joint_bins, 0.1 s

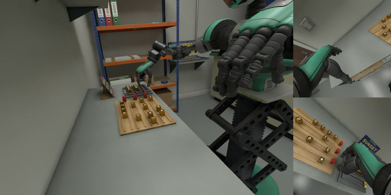R joints 61 61 -53 123 49 -79 52, 503 -196 83, 1 0 -100, 100 5 1, 15, tips 15 26 124, 15 69 125, 7 43 74, -10 40 66, -21 39 59. L joints 79 102 -46 129 91 -75 31, 402 360 234, 0 0 -100, -100 0 0, 96, tips 15 12 123, 21 -106 124, 4 -106 125, -12 -107 122, -28 -104 102. Torso joints 235. Camera 623 563 317, -15 -91 -37, -98 19 -8

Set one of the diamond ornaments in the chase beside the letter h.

130 120 123 130 123 121 134 41 128 128 128 128 128 128 128 128 128 128 128 128 128 128 128 128 128 128 128 128 128 128 255 128 128 128 128 128 128 128 128 128 128 128 128 128 128 128 128
